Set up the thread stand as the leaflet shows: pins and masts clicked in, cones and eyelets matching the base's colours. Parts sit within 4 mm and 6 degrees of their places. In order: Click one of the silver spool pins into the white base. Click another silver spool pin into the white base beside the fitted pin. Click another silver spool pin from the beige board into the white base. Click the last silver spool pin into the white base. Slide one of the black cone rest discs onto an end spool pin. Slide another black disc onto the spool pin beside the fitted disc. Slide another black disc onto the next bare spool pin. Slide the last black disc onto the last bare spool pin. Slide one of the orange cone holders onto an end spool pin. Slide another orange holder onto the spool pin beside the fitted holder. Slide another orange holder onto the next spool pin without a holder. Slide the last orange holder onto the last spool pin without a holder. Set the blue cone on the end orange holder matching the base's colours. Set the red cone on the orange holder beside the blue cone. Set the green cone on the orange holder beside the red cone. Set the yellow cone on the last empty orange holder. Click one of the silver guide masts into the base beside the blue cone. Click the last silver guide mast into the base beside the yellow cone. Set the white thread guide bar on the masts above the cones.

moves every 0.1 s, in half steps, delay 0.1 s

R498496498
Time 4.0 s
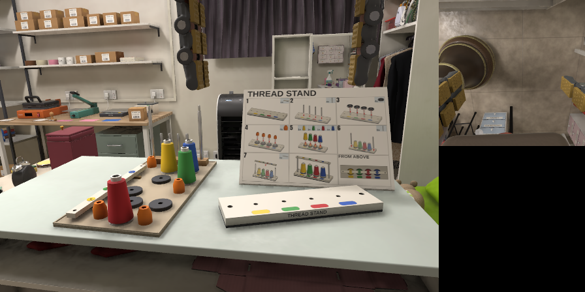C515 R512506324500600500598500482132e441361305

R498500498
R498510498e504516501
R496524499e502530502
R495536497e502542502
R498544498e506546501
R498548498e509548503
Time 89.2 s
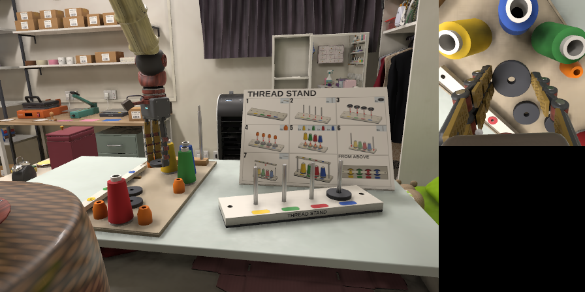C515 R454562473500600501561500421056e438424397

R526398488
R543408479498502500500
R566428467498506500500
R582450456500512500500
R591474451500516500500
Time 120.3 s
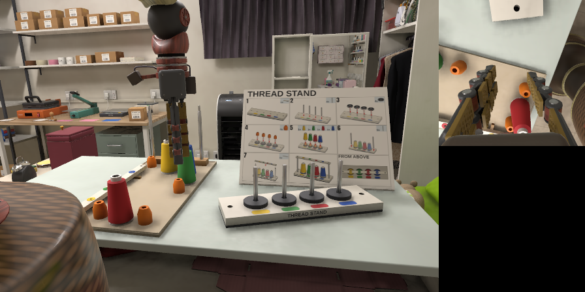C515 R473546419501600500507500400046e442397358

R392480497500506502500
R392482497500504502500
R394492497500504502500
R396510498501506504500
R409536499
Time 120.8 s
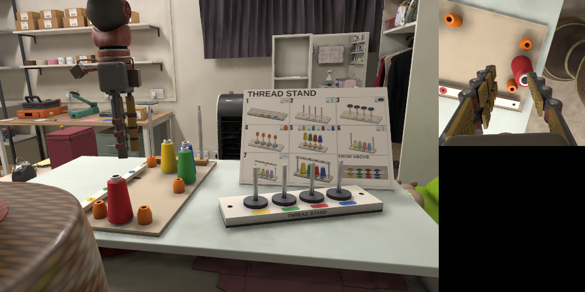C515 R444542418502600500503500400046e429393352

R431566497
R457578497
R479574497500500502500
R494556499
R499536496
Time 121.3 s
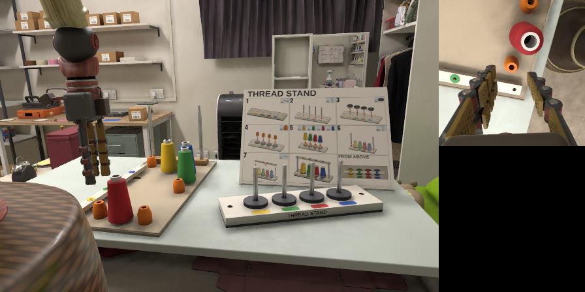C515 R427558419501600500501500400046e424400364

R502516498
hold
hold
hold
hold
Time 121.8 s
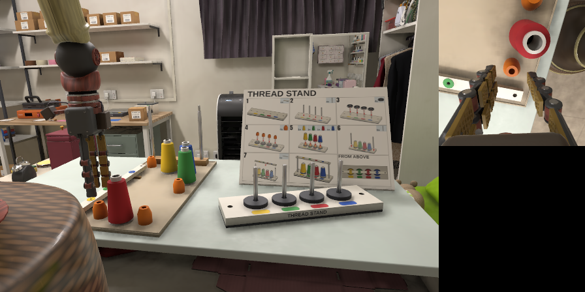C515 R427563419500600500501500400046e424403367

hold
R504498497
R506498497
hold
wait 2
R500514498
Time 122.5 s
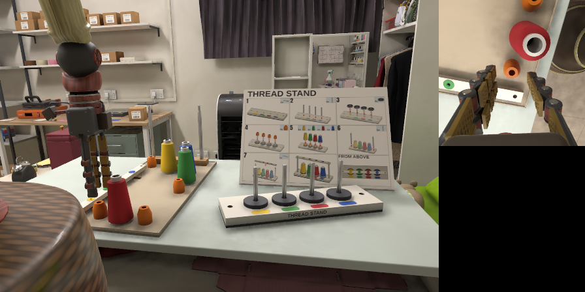C515 R428563419500600500501500400046e424403368

R500532498
R500544498
R502546498
R501540496
R502530498
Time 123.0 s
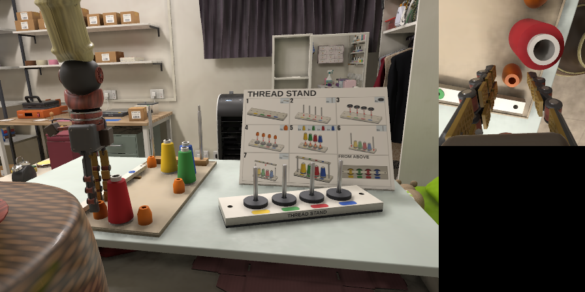C515 R428574419500600499501499400046e425409374

R502516498
hold
hold
R502496498500500500481
hold
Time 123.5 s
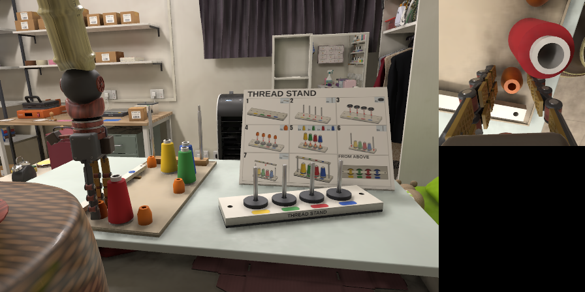C515 R428577419500600500501500400046e425412377

hold
hold
hold
hold
hold
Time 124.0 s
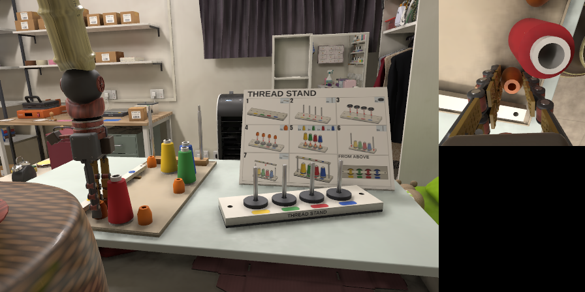C515 R428577419500600500501500400031e425412377

hold
R500498498500500500495
hold
R502498498
hold
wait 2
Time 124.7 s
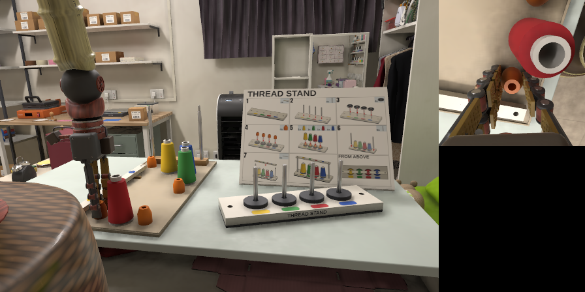C515 R428577419500600500501500400030e425412378

R502478498
R502454498
R502422498
R502404498
R506392499
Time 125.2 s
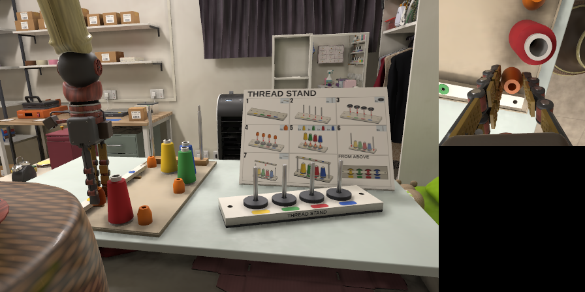C515 R428566419500600500501500400030e424406371

R514390500
R535396502
R557408503
R582434503
R600458504500498500500
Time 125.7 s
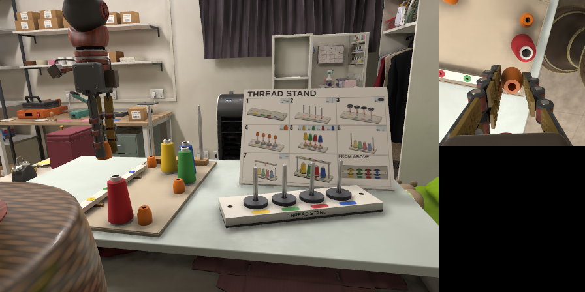C515 R436540419500600500501500400030e426392352

R610482504500496500500
R614494506500496498500
R614500504
R614500504500496498500
R614500504
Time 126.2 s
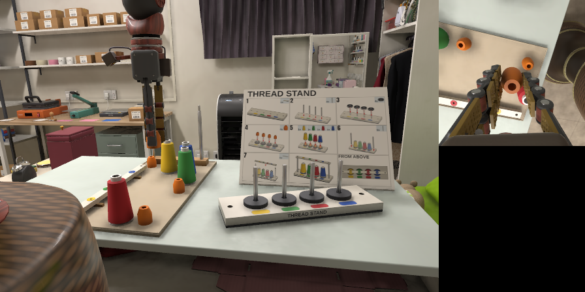C515 R465537421499600500503500400030e436393352

R614500504500496498500
R614502504
R614502504499496496500
R614500504
R614500504502496498500
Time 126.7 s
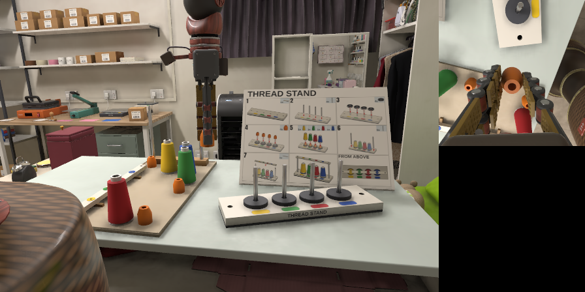C515 R495537422499600499507500400030e450397358

R612502502
R612502504502496498500
R610500504
R610500504500496498500
R610500504
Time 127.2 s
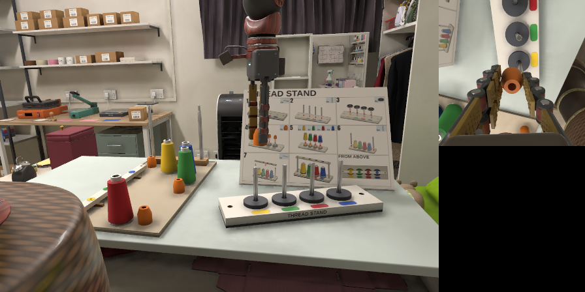C515 R526538424499600500509500400030e466405363

R610500503500498498500
R608498503502498498500
R608500505502496498500
R606500505
R598506504499498496500
